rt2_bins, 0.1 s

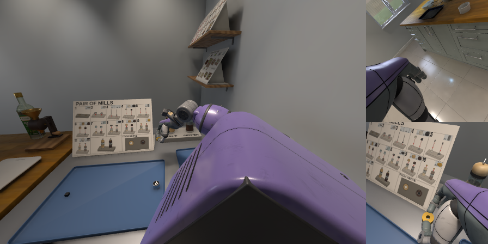R 379 -573 1022, 36 29 -89, 63 -78 0, 7, tips 18 31 107, 18 63 108, 6 44 67, -10 41 60. L 328 498 1136, 0 0 -100, -100 0 0, 96, tips 15 12 123, 21 -106 124, 4 -106 125, -13 -107 122. Base. Head -73 24. Camera 111 -89 1353, 26 -88 -40, -96 -29 0

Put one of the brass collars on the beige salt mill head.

0 128 114 133 128 127 115 255 128 128 128 128 128 128 128 128 128 128 128 128 128 128 128 128 128 128 0 128 128 128 128 128 128 128 128 128 128 128 128 128 128 128 128 128
